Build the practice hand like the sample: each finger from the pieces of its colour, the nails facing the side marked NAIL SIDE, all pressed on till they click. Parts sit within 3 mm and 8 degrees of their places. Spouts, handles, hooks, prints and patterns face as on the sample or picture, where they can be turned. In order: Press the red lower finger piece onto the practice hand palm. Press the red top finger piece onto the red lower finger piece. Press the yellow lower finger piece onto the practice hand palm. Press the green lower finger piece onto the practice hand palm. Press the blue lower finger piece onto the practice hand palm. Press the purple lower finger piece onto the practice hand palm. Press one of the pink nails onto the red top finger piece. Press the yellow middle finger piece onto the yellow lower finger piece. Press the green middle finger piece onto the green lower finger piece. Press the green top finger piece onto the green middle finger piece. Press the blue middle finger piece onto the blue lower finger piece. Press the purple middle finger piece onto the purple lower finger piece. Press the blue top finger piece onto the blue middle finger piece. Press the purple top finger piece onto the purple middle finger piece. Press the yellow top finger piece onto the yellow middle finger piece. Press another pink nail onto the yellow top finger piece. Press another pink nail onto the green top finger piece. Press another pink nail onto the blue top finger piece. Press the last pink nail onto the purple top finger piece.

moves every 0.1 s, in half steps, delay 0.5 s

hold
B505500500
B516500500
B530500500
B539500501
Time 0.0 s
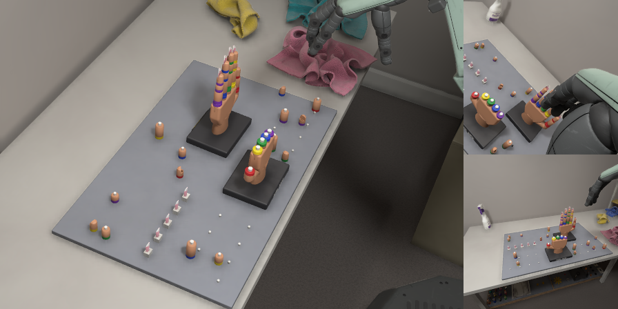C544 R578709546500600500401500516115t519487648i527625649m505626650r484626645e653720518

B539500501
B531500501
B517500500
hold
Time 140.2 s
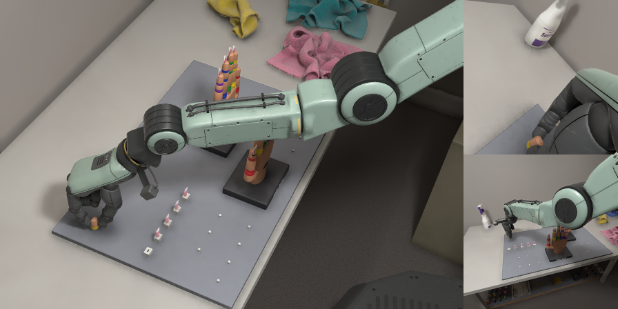C544 R464779493500600500400500508000t519542648i521569650m508552581r487549572e577698503

R536482506501536498500m500501499r500501499
R543484504501536498500
R551486505503538499500
R558490505503538499500
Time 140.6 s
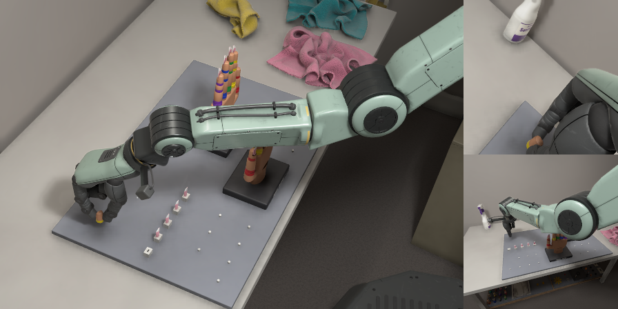C544 R467774493500600500405500530000t519542648i521569650m509553578r487550569e582703501

R561494506501536498500
R563496507501536498500
R561500508501536498500
R555504506501536498500
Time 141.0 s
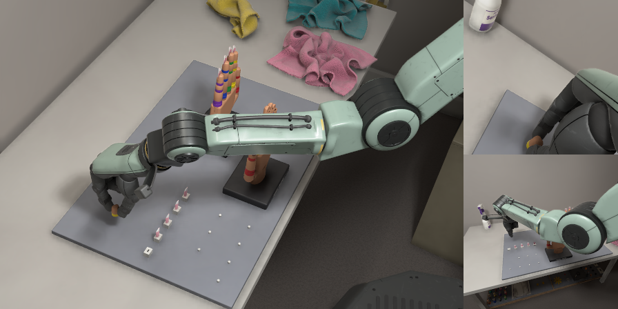C544 R475770494500600499416500555001t519542648i521569650m509554576r487551568e588707498

R547506503501536498500
R541510503501536496500
R535510503501536496500
R530512504501536498500
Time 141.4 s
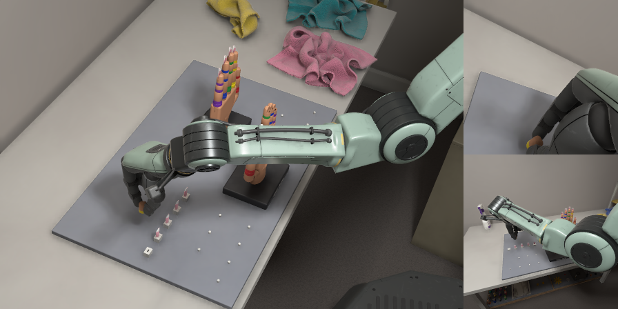C544 R489768496499600500435500576001t519542648i521569650m509554576r487551567e596713496

R526514505501536498500
R522514503501538498500
R521512501499538497500
R519512500499536497500
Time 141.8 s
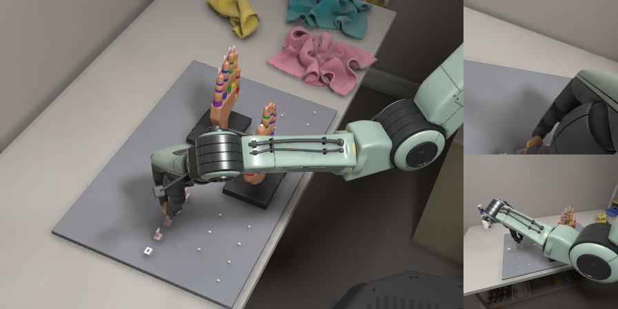C544 R499769497499600500458500591001t519542648i521569650m509554576r487551567e599715495

R516516501501534498500
R514516503500534500500
R514516503500532500500
R510516501500528500500
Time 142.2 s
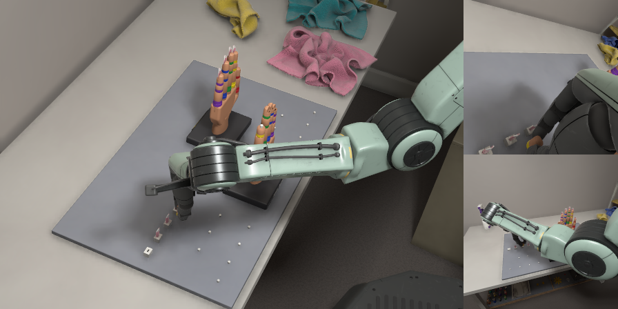C544 R505772497500600500485500599001t519542648i521569650m509554576r487551567e596713493

R506520502501518498500
R502520501501510498500
R500512500
hold
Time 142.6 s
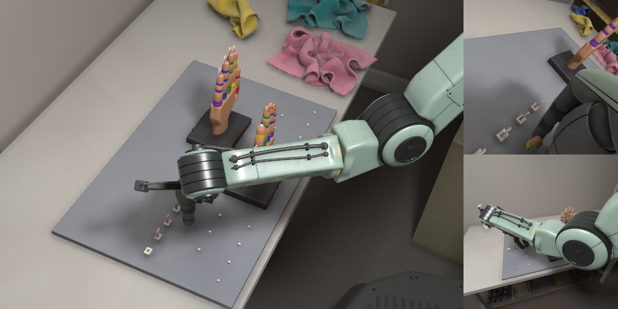C544 R509775498500600500512500599001t519542648i521569650m509554576r487551567e591709492

R500500500
hold
hold
hold
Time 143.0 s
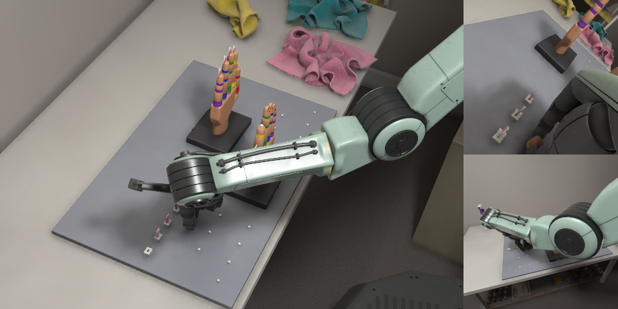C544 R511780498501600501527499596001t519542648i521569650m509554576r487551567e587705491

R500502500t504514496
R500504500
R500506500
R500506500
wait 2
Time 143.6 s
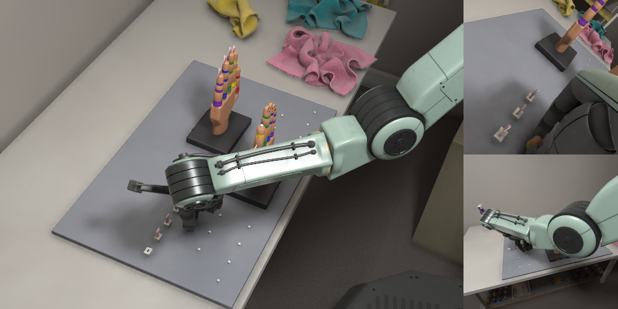C544 R511780498501600500528499596001t519542648i521569650m509554576r487551567e587705491

Rt501510497i502490497
R500500500t500504499i500497499
Rt500499500i500501500
hold
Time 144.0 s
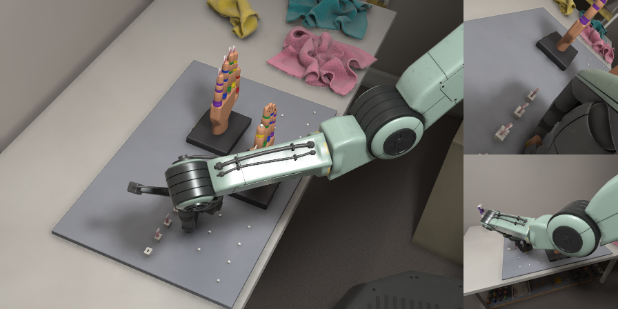C544 R511781498501600500528499596001t521542648i521569650m509554576r487551567e586704491

Rt500499500
Ri500501500
Rt500497500i499503500
Rt500495500i499506500m500499503r500499503
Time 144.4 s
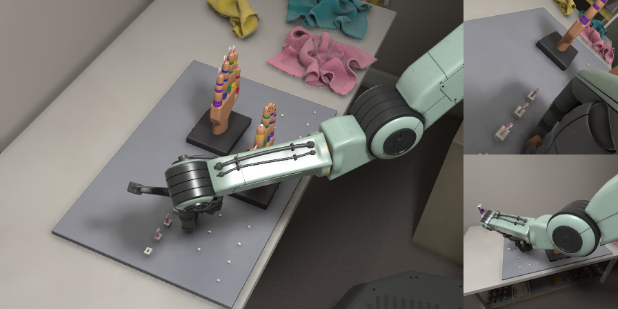C544 R511781498501600500528499596001t521541648i522570650m509554576r487551567e586704491

Rm500499504r500497507
R500490500m500499509r500497508
R500476500t499500500m499500506r500499507
R500468500m499501505r500500505
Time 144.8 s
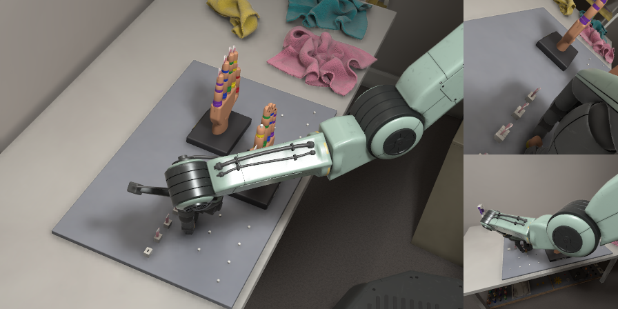C544 R511781498501600500528499596004t520540648i521572650m509554576r487551567e586704491

R500466500m500500503
R500472500500492500500m500500503r500500502
R500488500500478500500
R500498500500464500500m500500502r500500501
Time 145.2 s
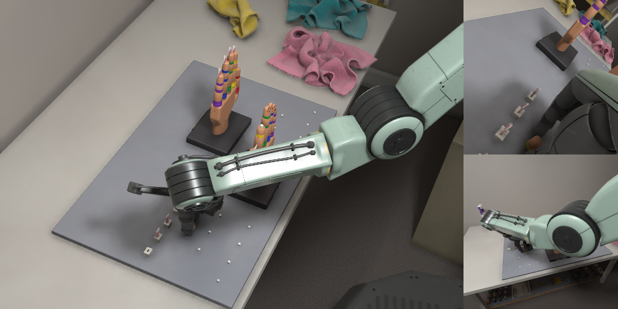C544 R511781498501600500528499596011t520535648i521577650m509553581r487548574e586705491

R500500500500450500500
R502500501500438500500m500500502
R502502501499428502500
R500502500499422502500m500500501
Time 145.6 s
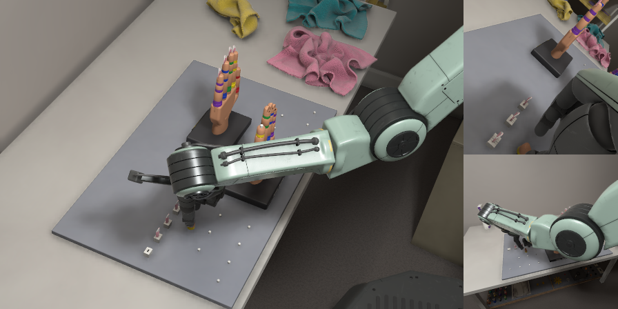C544 R511774498500600500525500597011t519535648i521578650m508553587r487548579e589707491

R500500500499420502500
R500500500499422502500
R500500500497428501500
R500500500497430501500
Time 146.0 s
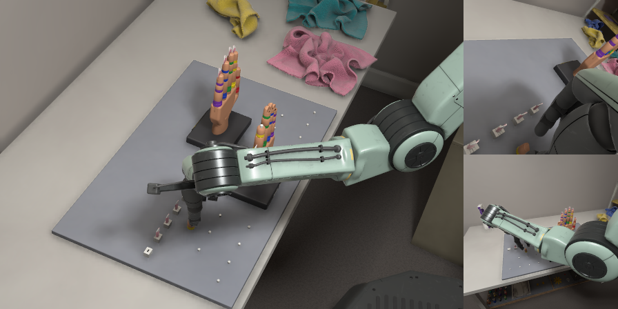C544 R511773498501600500489500599011t519535648i521578650m508553589r487548580e600715494

R499502502499434502500
R500502500499438502500
R500500500497440501500
R500500500498442499500
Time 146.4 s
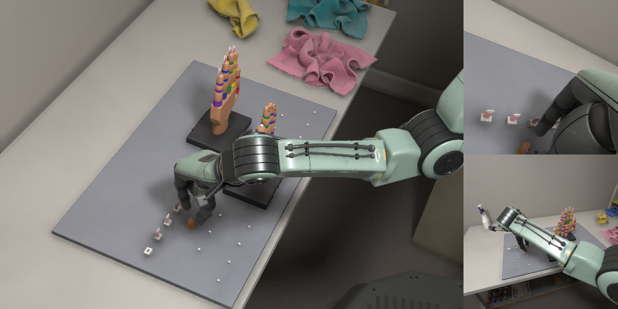C544 R511773498501600500435500576011t519535648i521578650m508553590r487548580e616723501

R500502500498442499500
R500502500497442501500
R500500500497444501500
R499500502500444500500
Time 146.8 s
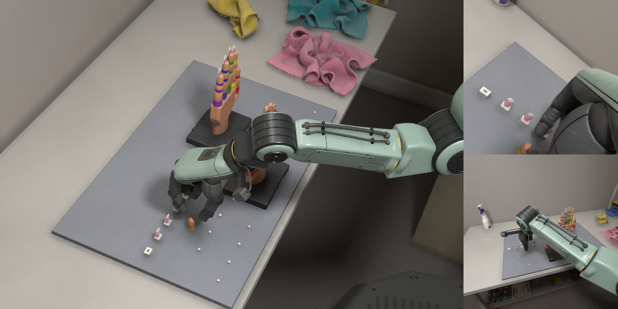C544 R511773498500600501406500535011t519535648i521578650m508553590r487548580e625726506

R499500502500450500500
R500500500498460499500
R500500500498476499500
hold
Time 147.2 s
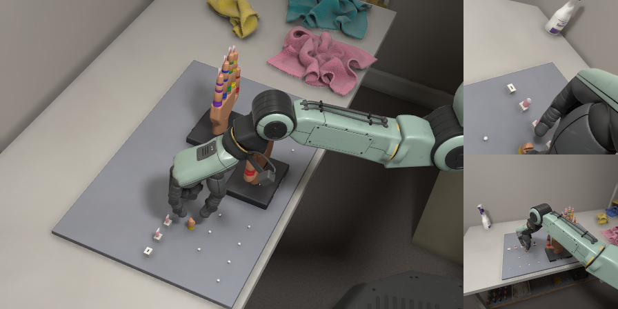C544 R511774498500600500400500491011t519535648i521578650m508553590r487548580e625727509

hold
R500498500500500500500
hold
R500500500
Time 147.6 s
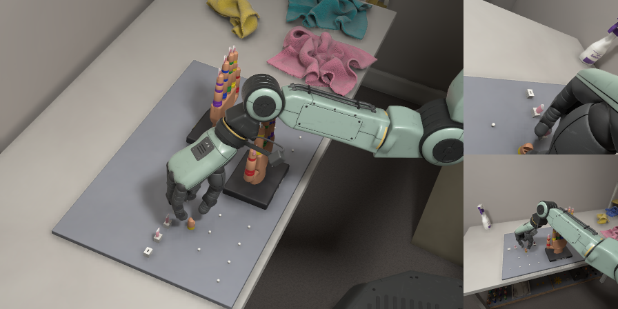C544 R511774498500600500410500455011t519535648i521578650m508553590r487548580e621725512

R497506501500504500500
R497510501500506500500
R497516501
R499522502500502500500
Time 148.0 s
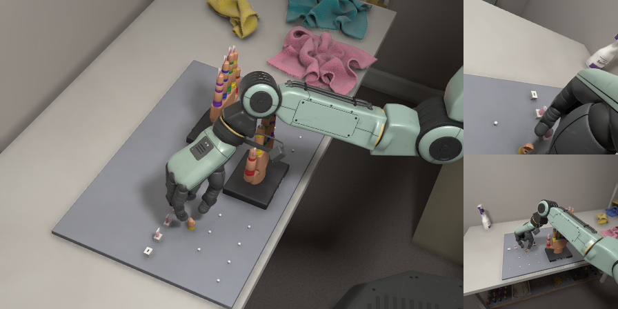C544 R511773498500600500412500452011t519535648i521578650m508553590r487548580e620725512

R499524502
R500522500i500498500
R500518500t500504500i500495500
R500512500i501495500
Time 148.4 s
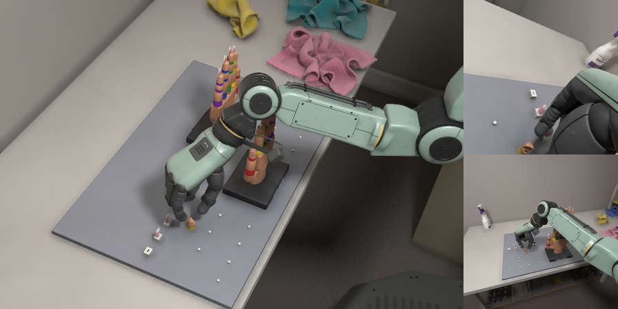C544 R510774498500600500411500454011t519535648i521578650m508553590r487548580e620725512

R500506500t500504500i501494500
Rt500504500i501494500
Rt500504500i500495500
Rt500501499i500497499
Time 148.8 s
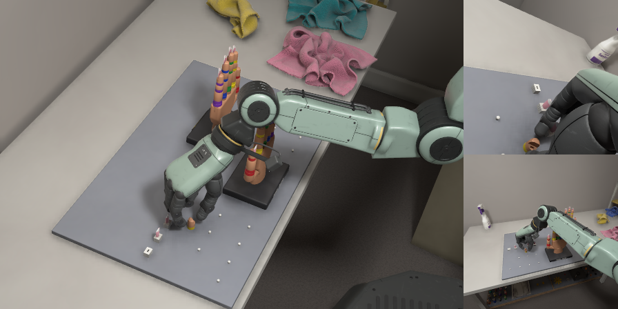C544 R510779498500600500411500455010t519535648i521577650m508553590r487548580e620725512

Rt501507498i501492497m500500498r500500498
Rt501512496i502487495m500499496r500500496
Rt502515495i503486495
Rt502516495m500500496r500500496
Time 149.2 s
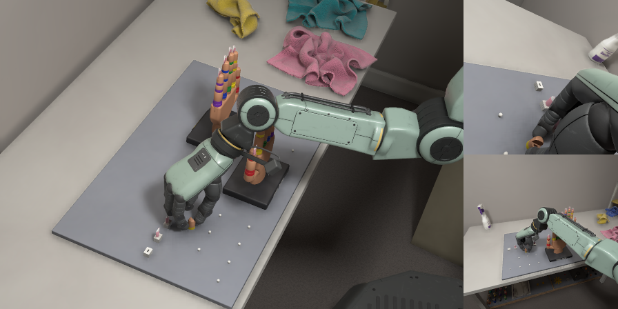C544 R510781498500600500411500455003t520540649i522571651m508553590r487548580e621725512

Rt502515496i502486495m500500496r500500497
R500488500500502500500m500500496r500500497
R502474501500506500500m500500496r500501497
R507460504500514500500
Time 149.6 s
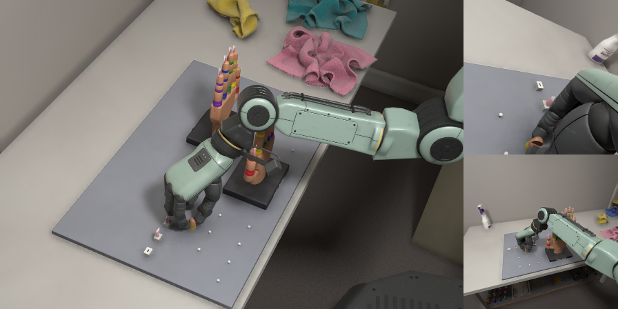C544 R510781498500600500411500455001t519540648i522569650m508553588r487548578e621725512

R511448510501522498500m500500496r500501497
R518436516501528498500
R525424521500532500500m500501497r500501497
R531418527500534500500
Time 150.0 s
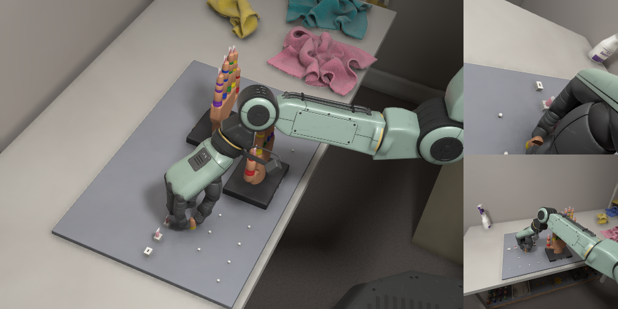C544 R510780498500600500411500455000t519541648i522569650m508552583r487548573e621725512

R536416531501536498500
R539416534501536498500m500501499r500501499
R542420537501536498500
R545424541501536498500
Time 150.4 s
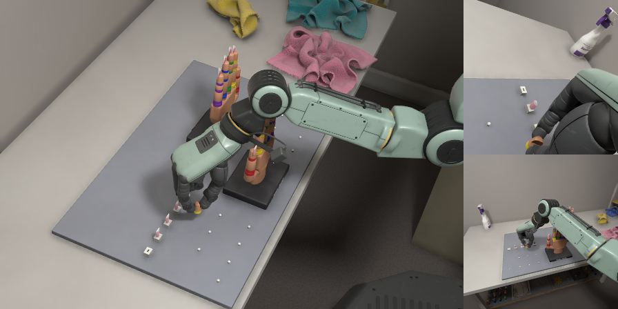C544 R512769500500600500405500469000t519541648i522569650m508553578r487550570e624726511

R547426543503536499500
R547434543503536497500
R547444541501534496500
R544460540501534498500
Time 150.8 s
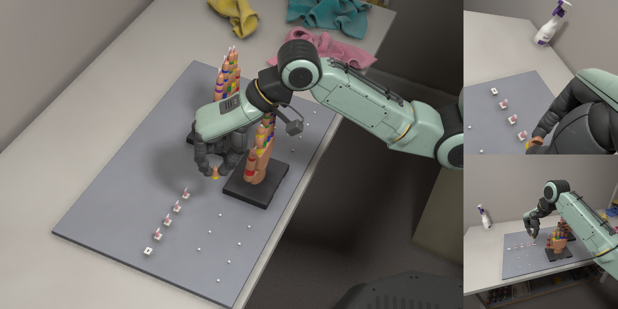C544 R520751507499600499400499496001t519541648i522569650m508554577r487551568e629728511

R538478536501532498500
R529496527501528498500
R518510516501522498500
R510522508501514498500
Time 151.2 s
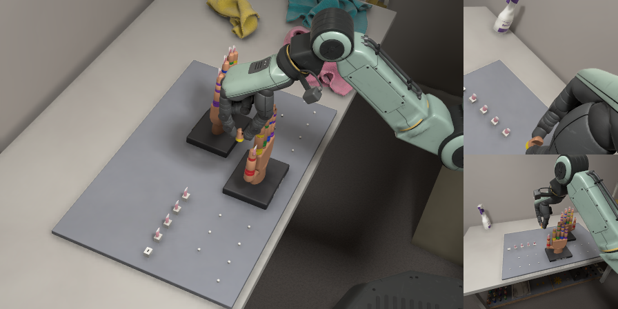C544 R530735516499600500403499523001t519541648i522569650m508554576r487551567e631728511

R505526504501508498500
R502520501
hold
hold
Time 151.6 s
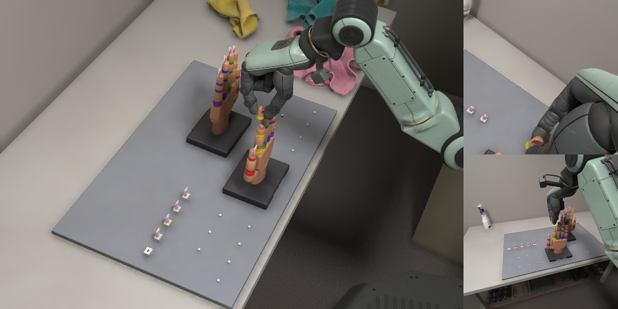C544 R539729524499600499411500546001t519541648i522569650m508554576r487551567e633728511

hold
R499502502504506501500
R499504504506510502500
R499506502504508501500
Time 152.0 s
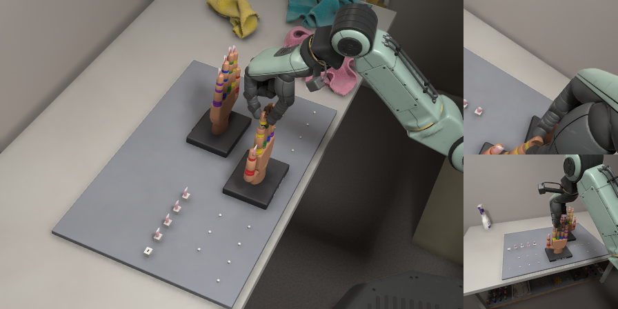C544 R540734525500600499415500552001t519541648i522569650m508554576r487551567e636729511

R500506500
R500508500
R500512500
R500516500
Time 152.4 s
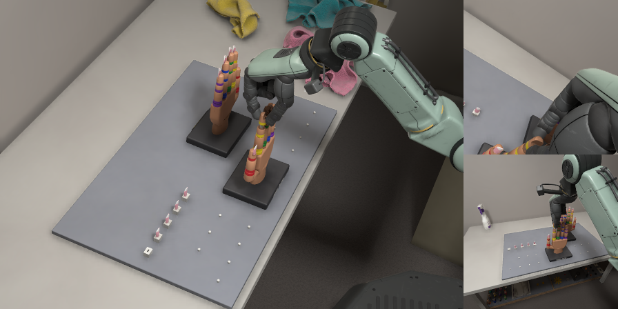C544 R540734525500600501416499555001t519541648i522569650m508554576r487551567e636729511

R500518500
R502520501500504500500
R500524500500508500500
R500524500
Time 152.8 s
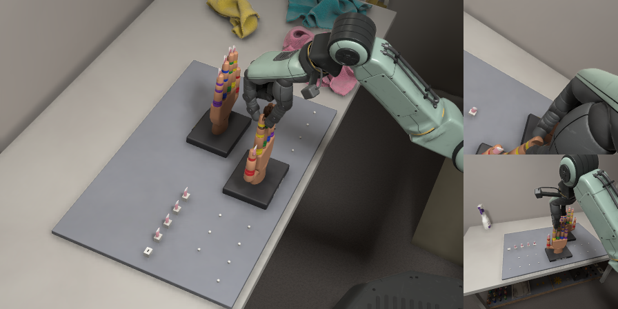C544 R540736525499600502418498557001t519541648i522569650m508554576r487551567e637729510

R500522500499502497500
hold
hold
R499510502t502511497i502489497
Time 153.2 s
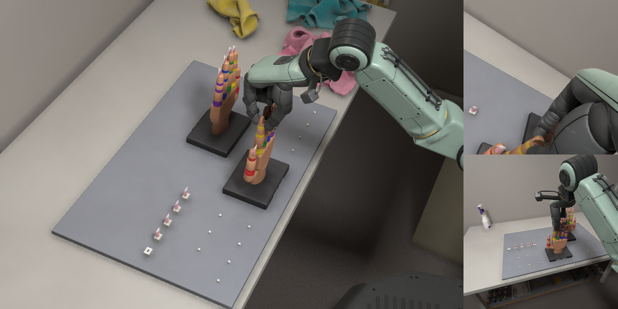C544 R540738525498600502419497558001t519541648i522568650m508554576r487551567e639729510

R500504500t501504499i501496499
R500504500t500499500i500500499
Ri500500499
Rt500499500i499501500
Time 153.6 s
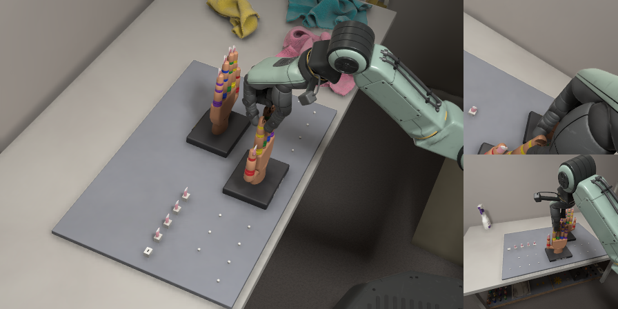C544 R540738525498600502420497560001t518541648i522568650m508554576r487551567e639729510

Ri500501500
Rt501497500i500503500
Rt500495500i499504500
Rt500496500i499504500
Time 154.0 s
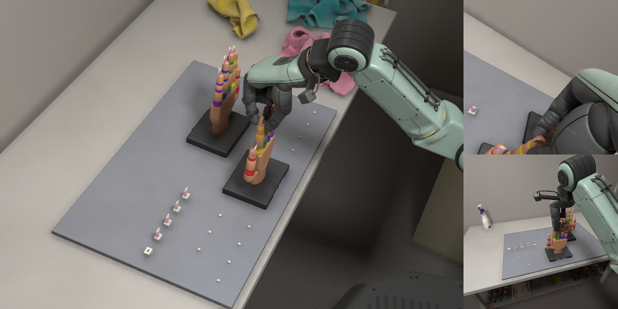C544 R540738525499600502420498560003t518540648i522570650m508554576r487551567e639729510

R500492500t500499500i499503500m500498504r500498504
R500478500t501501500i500502500m500499504r500497507
R498464499t501504500i500498500m499499513r500498512
R496452499i500498500m499500510r500499508
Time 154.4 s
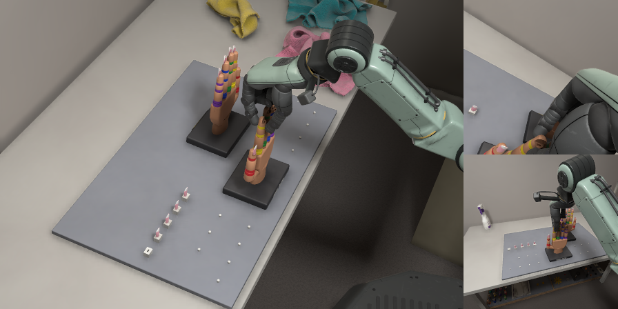C544 R540738525499600502420498560006t518538648i522572650m508554576r487551567e639729510

R488456492501500503500t501500500i500501500m500500508r500500505
R477472480t500501500i500499500m500500502
R463494466503498505500t501504499i501496499m500500499r500500499
R444512452502496507500t500500501i500501500m499500500r500500501
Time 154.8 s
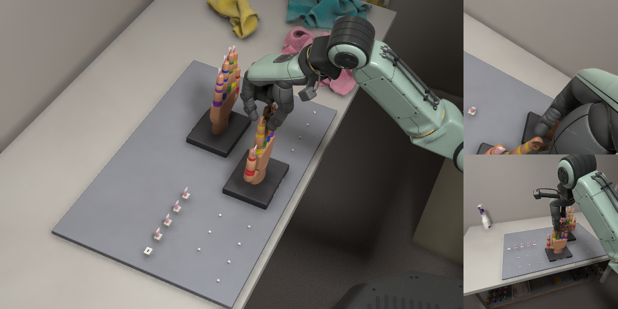C544 R540735525499600502420498560009t519536648i521576650m508553580r487549573e638729510

R434530444502498507500t500499500i500501500m500500501r500500501
R432548444503500505500t500504499i500496499m500500499r500500499
R434562444502498507500t500501500i499502501m501500500r500500499
R436568447502498507500r499500500
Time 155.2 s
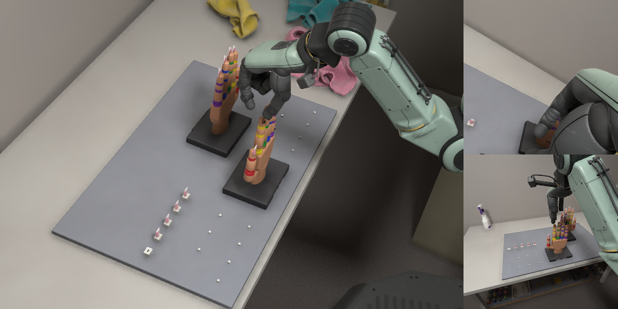C544 R536728522497600503420496560006t519538648i521574650m508552589r487548580e630728510

R439570450500500506500t500504499i500498499m500500499r500500499
R439574450500500506500t500499500i500499500m500500501r500500501
R441576451502498507500
R440576452502496507500m500500501
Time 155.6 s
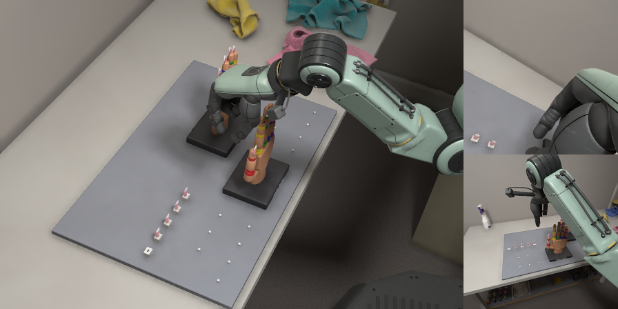C544 R522735510493600505419492558002t520541648i521572649m508553589r487548579e625726506

R445574456500496506500
R453566463500498506500
R467556472500498506500
R482544485
